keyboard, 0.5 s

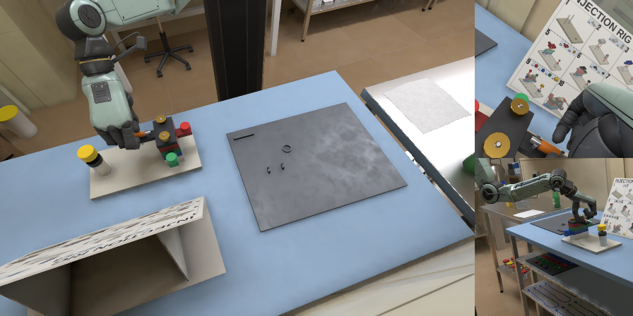R -272 486 369, 0 100 0, 21 0 -98, 6, tips 22 38 129, 24 74 131, 7 52 89, -13 49 79. Base. Camera 600, -4 85 53, 100 4 0

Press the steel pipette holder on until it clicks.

> x6 thumb 0 -2 0 index 1 -7 0
